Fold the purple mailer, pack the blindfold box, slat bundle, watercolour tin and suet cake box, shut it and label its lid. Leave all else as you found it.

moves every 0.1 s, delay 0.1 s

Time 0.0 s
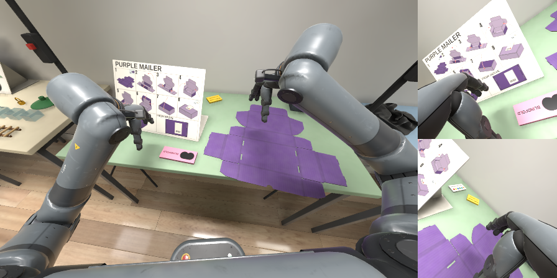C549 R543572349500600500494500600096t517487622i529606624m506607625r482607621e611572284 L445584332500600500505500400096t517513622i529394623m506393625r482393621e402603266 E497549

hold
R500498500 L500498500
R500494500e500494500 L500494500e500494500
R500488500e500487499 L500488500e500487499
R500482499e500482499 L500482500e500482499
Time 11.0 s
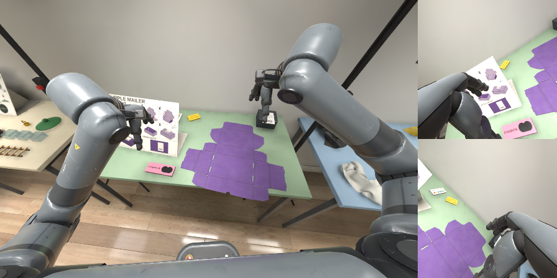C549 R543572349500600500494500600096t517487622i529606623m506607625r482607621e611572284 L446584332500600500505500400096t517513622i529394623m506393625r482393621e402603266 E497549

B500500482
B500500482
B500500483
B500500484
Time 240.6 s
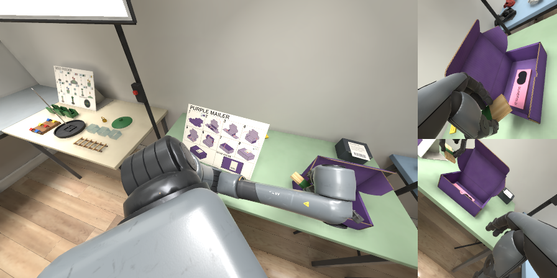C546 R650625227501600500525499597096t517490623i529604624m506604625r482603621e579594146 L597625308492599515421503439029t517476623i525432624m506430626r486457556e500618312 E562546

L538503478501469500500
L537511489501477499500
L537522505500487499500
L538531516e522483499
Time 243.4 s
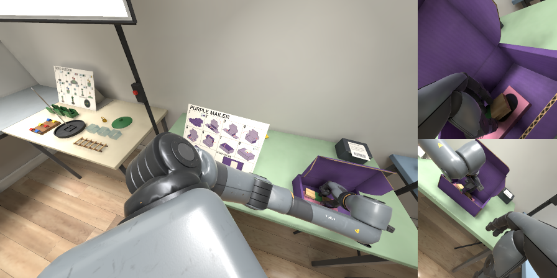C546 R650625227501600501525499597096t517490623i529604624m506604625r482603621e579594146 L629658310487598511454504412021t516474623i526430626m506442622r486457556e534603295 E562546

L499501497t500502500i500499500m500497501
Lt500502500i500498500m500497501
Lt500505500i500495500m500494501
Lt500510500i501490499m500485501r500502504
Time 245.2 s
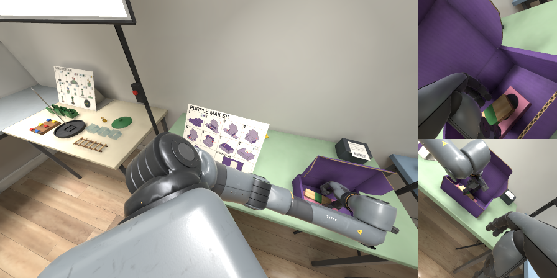C546 R642627229501600501522499598096t517490623i529604624m506604625r482603621e576596144 L628651309487598511454504412048t517486624i527421624m506421625r487460566e532603296 E562546

R440513514500492500500 L493463484
R436515515500491501500 L490470477
R436516515500491501500 L485479473500502501500
R441514514500492501500 L475488481498513501500
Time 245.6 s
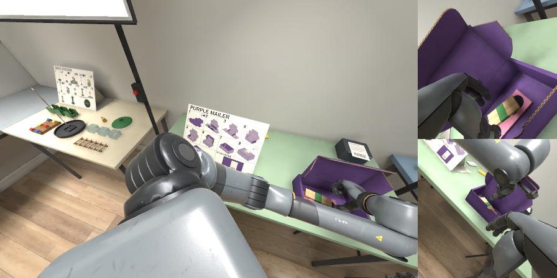C546 R619632234501600500511500599096t517490623i529604624m506604625r482603621e568599140 L625638301487599511453504412048t517486624i527421624m506421625r487460566e532604296 E562546

R449511512500493501500 L466494492497526500500e458525529
R461508510499494500500 L457499502496533501500e447523543
R473506508499496500500 L453502506495535501500e441518543
R487503504 L453503507495536501500e437512538
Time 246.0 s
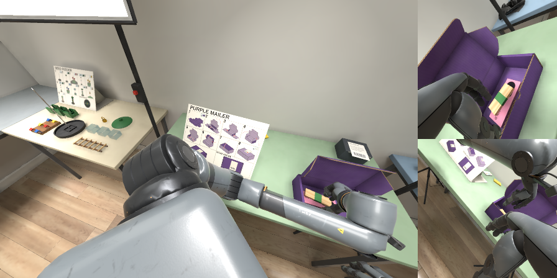C546 R599637239501600500501500600096t517490623i529604624m506604625r482603621e561602136 L607636299492599511419500441048t517486624i527421624m506421625r487460566e510615310 E562546

R496501500 L454502506495536501500e436504534
L454501506495536501500
L453501508495536501500
L453501509494536501500
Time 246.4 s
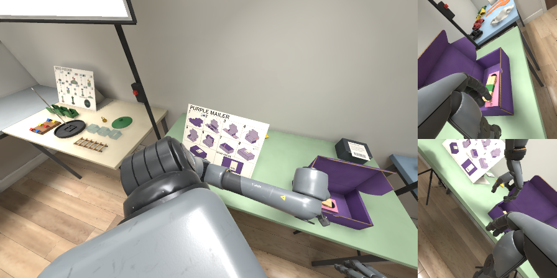C546 R597637239500600500501500600096t517490623i529604624m506604625r482603621e560602137 L590636302497600509401498484048t517486624i526421624m506421625r487460566e489615321 E562546

L454501508494535500500
R501500500 L456501507495534500500
L459500507495532500500
L467500506496526501500
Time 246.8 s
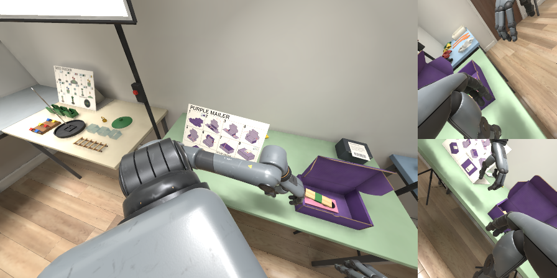C546 R598637239500600500501500600096t517490623i529604624m506604625r482603621e560602137 L571636304500600504407499536048t517486624i526421624m506421625r487460566e465605333 E562546

L477500505497518501500
L488500503498509500500
L496500501499503500500
hold
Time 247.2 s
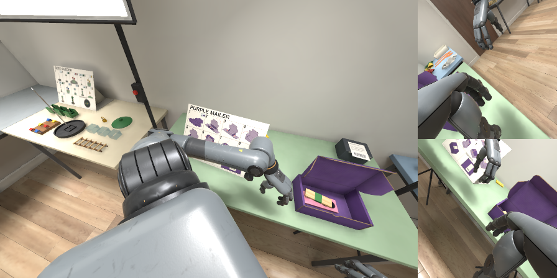C546 R597637239500600500501500600096t517490623i529604624m506604625r482603621e560602137 L562636305501600500417500556048t517486624i526421624m506421625r487460566e456595338 E562546

hold
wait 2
R499499500
R499499499
hold
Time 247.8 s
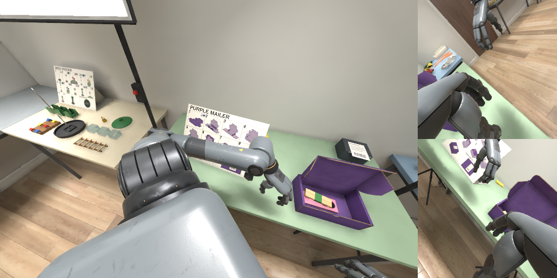C546 R597637239500600500501500600096t517490623i529604624m506604625r482603621e560602137 L562636306500600500417500556048t517486624i526421624m506421625r487460566e456595338 E562546

hold
hold
Le500510492
L501500500e501522482
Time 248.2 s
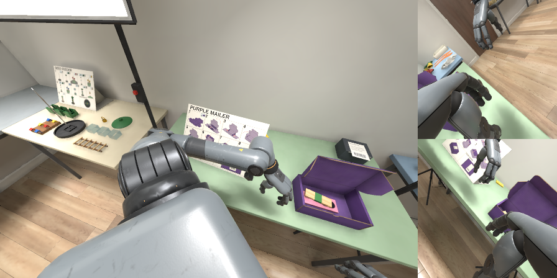C546 R597637239500600500501500600096t517490623i529604624m506604625r482603621e560602136 L562636306500600500417500556048t517486624i526421624m506421625r487460566e456597337 E562546

Le502529476
L500500499e503529473
Le505528470
Le507527469
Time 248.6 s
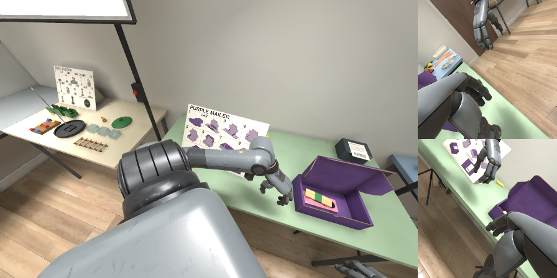C546 R597637239500600500501500600096t517490623i529604624m506604625r482603621e560602136 L562637306500600500417500556048t517485624i526421624m506421625r487460566e457609325 E562546

Le509525468
L501500500e511523468
L501499499e509515476
Le505507489
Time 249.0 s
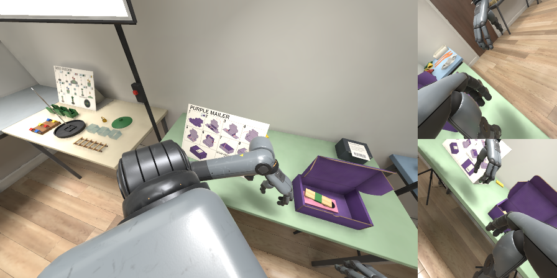C546 R597637239500600500501500600096t517490623i529604624m506604625r482603621e560602136 L562637306500600500417500556048t517485624i526421624m506421625r487460566e460617315 E562546

hold
hold
hold
L500500500 B500500502
B501500507
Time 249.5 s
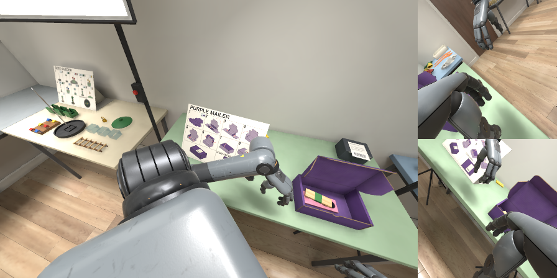C546 R597637239500600500501500600096t517490623i529604624m506604625r482603621e560602136 L562636306500600500417500556048t517486624i526421624m506421625r487460566e461618312 E562546

B502500515
B503500524
R500500502 B504500532
L499500501 B505500538
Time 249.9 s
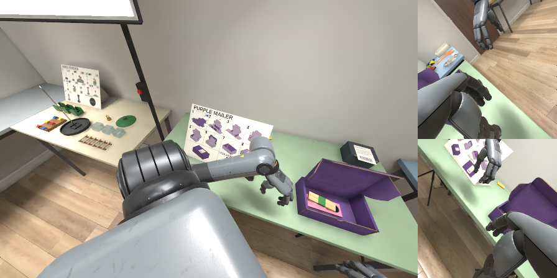C546 R597637239500600500501500600096t517490623i529604624m506604625r482603621e560602137 L562636306500600500417500556048t517485624i527421624m506421625r487460566e461618312 E562546

R500500501500499500500 B506500544
B507500550
B508500556
B509500562
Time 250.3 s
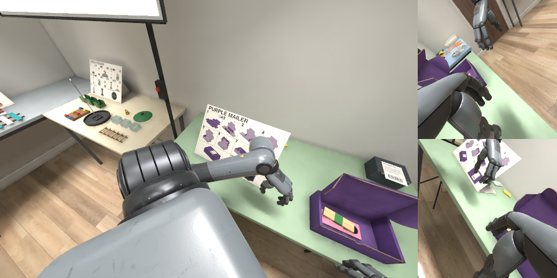C546 R597637240500600500500500600096t517490623i529604624m506604625r482603621e560602137 L562636306500600500417500556048t517485624i527421624m506421625r487460566e461618312 E562546

B509501567
L500500501 B510501572
L499500501 B510501575
R499500501 B511501578
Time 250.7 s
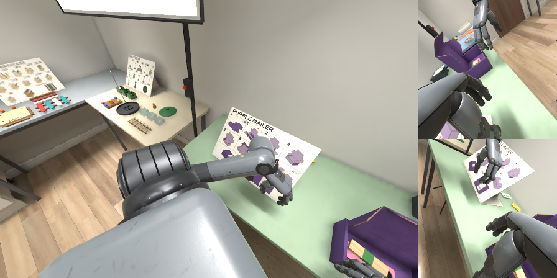C546 R597637240500600500500500600096t517490623i529604624m506604625r482603621e560602137 L562636306500600500417500556048t517485624i526421624m506421625r487460566e461618312 E562546

B511501581
B512501583
B512501584
B512501585
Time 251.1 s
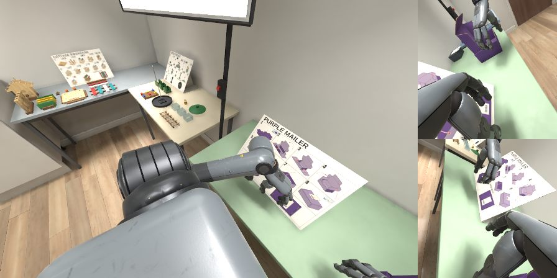C546 R597637240500600500500500600096t517490623i529604624m506604625r482603621e560602137 L562636306500600500417500556048t517486624i527421624m506421625r487460566e460618312 E562546

B511501585
B511501584
B511501582
B511501579
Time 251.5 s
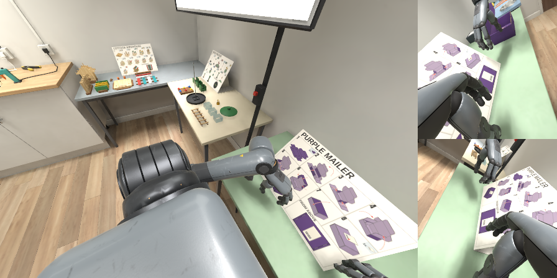C546 R597637240500600500500500600096t517490623i529604624m506604625r482603621e560602137 L562636306500600500417500556048t517486624i526421624m506421625r487460566e460618312 E562546

B511501576
B510501573
B509501569
B509501564
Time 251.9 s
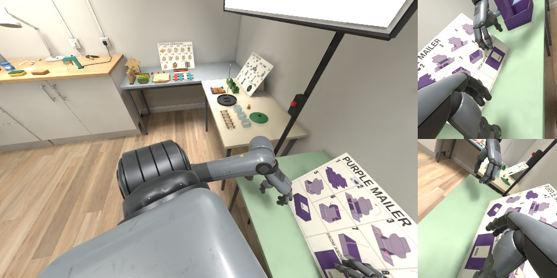C546 R597637240500600500500500600096t517490623i529604624m506604625r482603621e560602137 L562636306500600500417500556048t517485624i527421624m506421625r487460566e460618312 E562546

B508501559
R500500499 B507501553
B507501547
L500500499 B506501541
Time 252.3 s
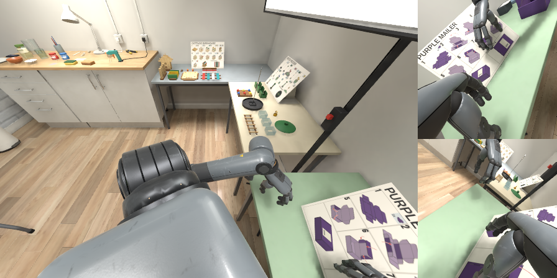C546 R597637239500600500500500600096t517490623i529604624m506604625r482603621e562602138 L562636306500600500417500556048t517486624i526421624m506421625r487460566e459618312 E562546

B505501534
B503501527
R500499499 B502501519
L500499499 B502500512
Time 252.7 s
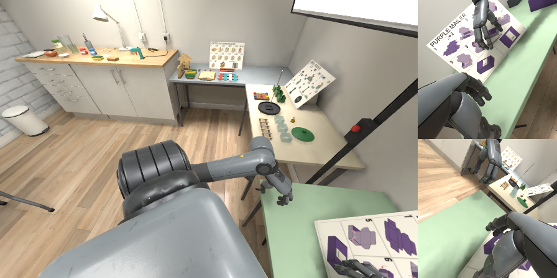C546 R597637239500600500500500600096t517490623i529604624m506604625r482603621e560602136 L562637306500600500417500556048t517485624i526421624m506421625r487460566e460618312 E562546

R500500499
hold
hold
hold
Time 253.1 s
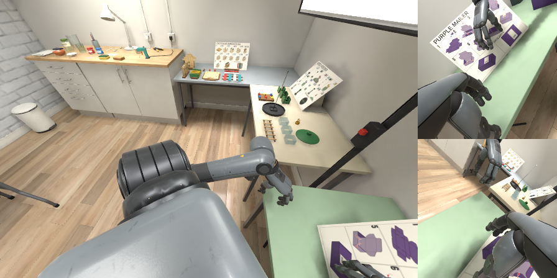C546 R597637239500600500500500600096t517490623i529604624m506604625r482603621e560602136 L562636306500600500417500556048t517485624i526421624m506421625r487460566e461618312 E562546

L500500500
hold
hold
hold
E499500
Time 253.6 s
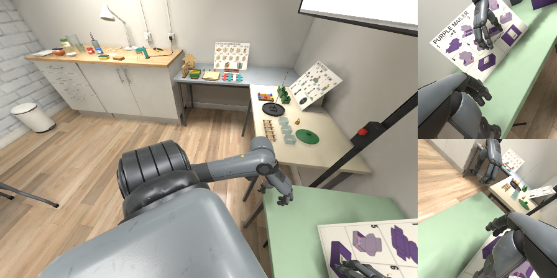C546 R597637239500600500500500600096t517490623i529604624m506604625r482603621e560602137 L562636306500600500417500556048t517485624i526421624m506421625r487460566e461618312 E562546

E488500
E467501
E440501
E412502
E385502
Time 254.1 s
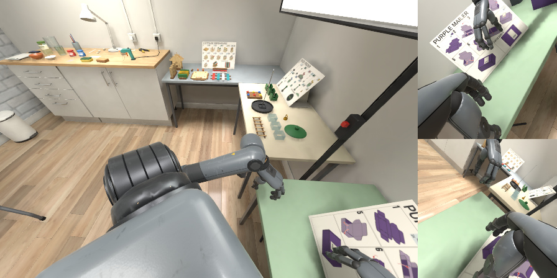C546 R595637250500600500488500599096t517490623i529604624m506604625r482603621e570602144 L553636312500600500411500546048t517486624i526421624m506421625r487460566e452618307 E555546

E363503
E345503
E334503
E329503
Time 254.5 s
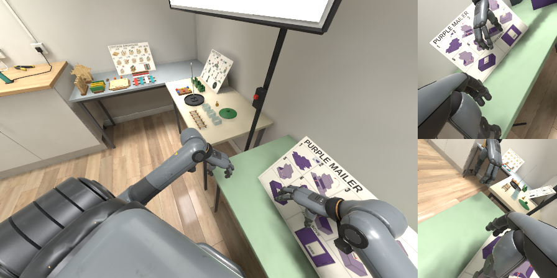C547 R571637297500600500438500579096t517490623i529604624m506604625r482603621e605601193 L503636328500600500400500493048t517486624i526421624m506421625r487460566e419618271 E524547

E331503
E339503
E353502
E372502
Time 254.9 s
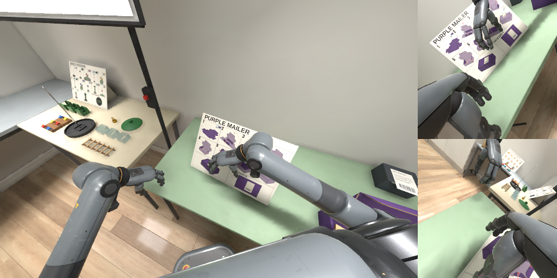C548 R508637328500600500401500517096t517490623i529604624m506604625r482603621e603601273 L437636305500600500431500428048t517485624i526421624m506421625r487460566e413618206 E482547

E396502
E424502
E455501
hold
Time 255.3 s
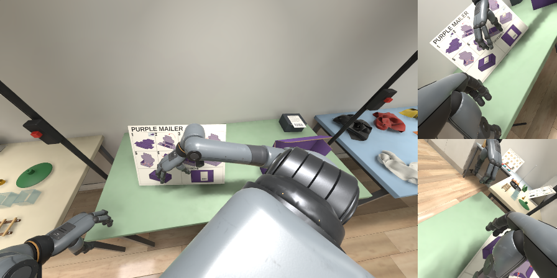C548 R458636319500600500406500466096t517490623i529604624m506604625r482603621e568601319 L408636263500600500476500403048t517485624i526421624m506421625r487460566e437618166 E452548

hold
hold
hold
hold
hold
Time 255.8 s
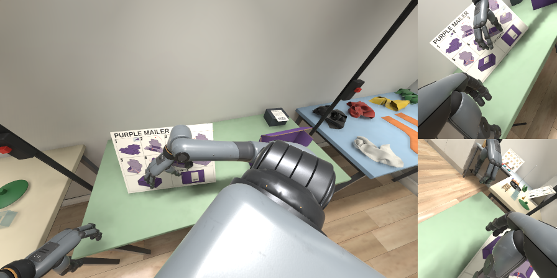C548 R454636317500600500408500461096t517490623i529604624m506604625r482603621e564601322 L407636259500600500481500402048t517486624i526421624m506421625r487460566e440618163 E449548

R512491508500497500500i500499500
R524480517499494501500t500501501m500499500r500499500
R534472524499491501500t500504501i500497501e525476502
R540467529499489501500t500502501i500499501m500498500r500498500e525477498
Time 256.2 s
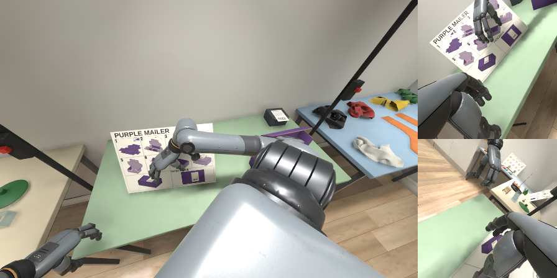C548 R461631321499600500410499456096t517490623i529602624m506603625r482603621e568597323 L407636259500600500481500402048t517485624i526421624m506421625r487460566e440618163 E449548

R544464531499488501500t500503501i500497501m500499500r500499500e523480495
R544463532499488500500t500506502i500494501m500498500r500499500e518484496
R542463531499488500500t500501500i501500500m500499500r500499500
R537464531499490500500t500507501i501500500m500497500r500498500
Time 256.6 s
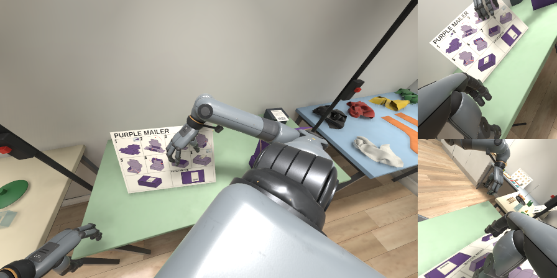C548 R480615335497600499419497441086t517495624i528595627m506602625r482602621e578589321 L407636259500600500481500402048t517486624i526421624m506421625r487460566e440618163 E449548

R525463531499500500500t500499500i501507498m500500499
R512460531499511499500t500504501i500501500m500498500
R503458531499518499500t500496499i500504498r500499500
R497460532500520499500t500499500i500504499r500498500
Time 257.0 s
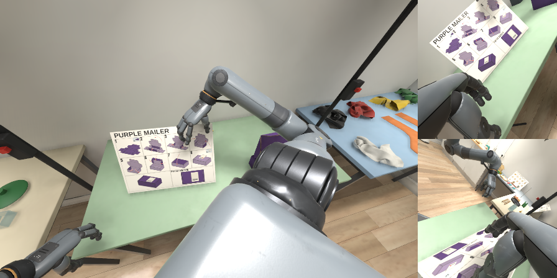C548 R489596349496600498414496449084t517498625i528598626m506599625r483600621e579584324 L407636259500600500481500402048t517485624i526421624m506421625r487460566e440618163 E449548

R490473533500515499500t500507501i500499500m500497500
R483488534500508500500t500500499i500498499m500499500
R474504538t500504501i500497501m500498500r500499500
R468516541501499500500t499495498i500502499r500499500
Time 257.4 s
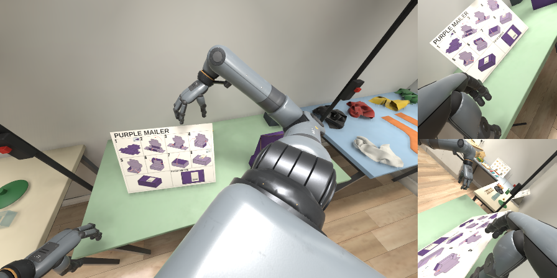C548 R481590364497600498408496462082t517499625i528597625m506598625r483598621e572577333 L407636259500600500481500402048t517486624i526421624m506421625r487460566e440618163 E449548

R469523539t500498500i500501500r500499500
R475528535t500507500i500494500m500497500r500498500
R483539530501502501500t500500499i500501499m500499500
R488549528501505501500t500500499i500504498m500499500r500498500
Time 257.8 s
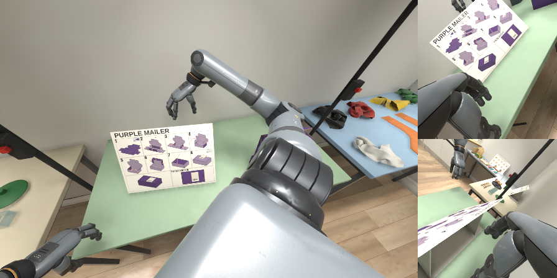C548 R471600378497600498408497461077t517501625i528592627m506596625r483597621e562575339 L407636259500600500481500402048t517486624i527421624m506421625r487460566e440618163 E449548

R490557528501506500500i501506497
R490560528501506500500t500499500m500499500r500499500
R490560528501506500500r500499500
R492556526501506501500t500501500i500499499r500498500
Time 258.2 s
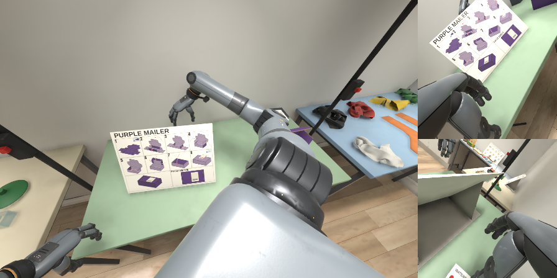C548 R466626393497600498404497471081t517499624i528597625m506595625r483595621e551585340 L407636259500600500481500402048t517486624i526421624m506421625r487460566e440618163 E449548

R499550520502505501500t500505501i500498501m500499500
R506544514502505500500t500512501i500494501m500496500
R511535509501505500500t500499500i500499500m500499500r500499500
R512526505501504500500t500506500i500495500m500498500
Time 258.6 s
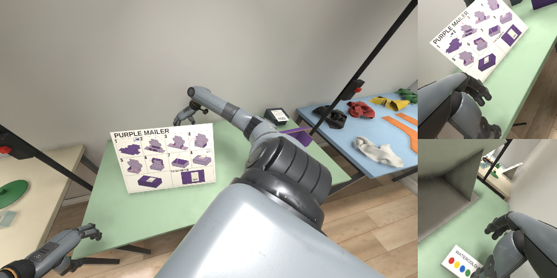C548 R467643399497600498403496478071t517506625i528593626m506593625r483594621e546589339 L407636259500600500481500402048t517485624i526421624m506421625r487460566e440618163 E449548

R508514502t500494499i500501499m500501500
Rt500501500i500499500m500499500
Rt500495499i500501500m500501500
hold
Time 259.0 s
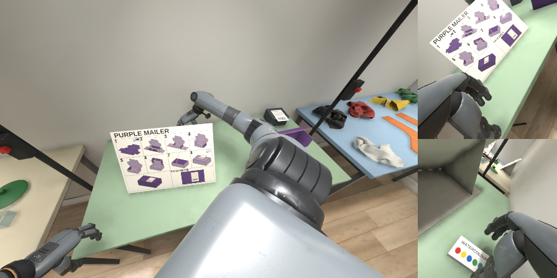C548 R470648400496600499402496480072t517503624i528592625m506592625r483593621e546591338 L407636259500600500481500402048t517486624i526421624m506421625r487460566e440618163 E449548

Ri500501500
Rt500497500i500503500m500501500r500499500
Rt500494500i501507500m500504500r501484497
Rt500490499i501510499m500509500r504457480
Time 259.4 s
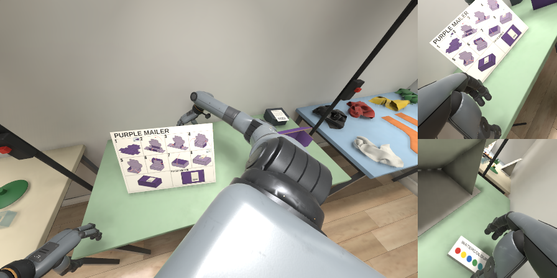C548 R470649400497600499402496480078t517499624i528594625m506593625r483592621e546591338 L407636259500600500481500402048t517486624i526421624m506421625r487460566e440618163 E449548

Rt500489498m500512500r504452461
Ri501507499m500510500r502466452
Rr501487469
hold
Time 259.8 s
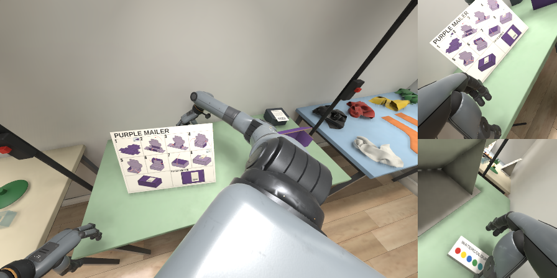C548 R470648400497600499402496480096t517488622i529606623m506606625r487541573e546591338 L407636259500600500481500402048t517485624i527421624m506421625r487460566e440618163 E449548

Rr500499494
Rr500500495
hold
hold
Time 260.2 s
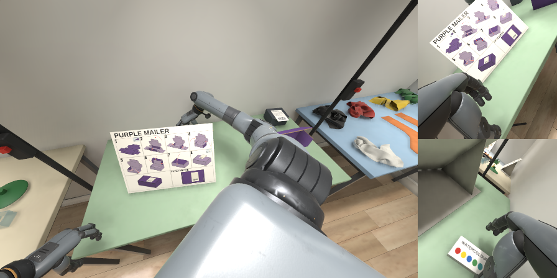C548 R470648400497600499402497480096t517487622i529605624m506607625r487540567e546591338 L407636259500600500481500402048t517485624i526421624m506421625r487460566e440618163 E449548

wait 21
R499503500t500502501i500499501m500498500
R499505500t500504502i500497501
R498505500500501500500m500496500
R498505500i500497501m500499500
